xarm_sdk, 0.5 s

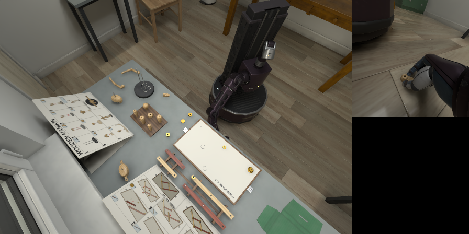R 335 -239 15, -37 16 -91, 39 92 0, 6, tips 13 24 105, 14 49 106, 6 37 56, -8 34 50, -18 34 45. Base. Camera 782 -823 1606, -44 11 -89, 27 96 -2
arm.set_servo_cartesian([335.1, -239.5, 14.9, 179.8, -24.1, 156.8])
arm.set_gripper_position(65)
arm.move_thumb(12.7, 24.2, 105.0)
arm.move_index(13.9, 49.0, 106.1)
arm.move_middle(5.7, 36.9, 55.8)
arm.move_ring(-8.1, 33.8, 50.3)
arm.move_little(-17.8, 33.9, 45.4)
base.move(0.0, 0.0, 0.0)

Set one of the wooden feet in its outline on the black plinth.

arm.set_servo_cartesian([335.1, -239.7, 41.4, 179.8, -24.1, 156.8])
arm.set_gripper_position(0)
arm.move_thumb(13.7, 31.3, 103.6)
arm.move_index(14.1, 41.8, 104.0)
arm.move_middle(5.7, 36.8, 56.1)
arm.move_ring(-8.2, 34.7, 49.5)
arm.move_little(-17.6, 33.6, 44.9)
base.move(0.0, -0.1, 0.0)
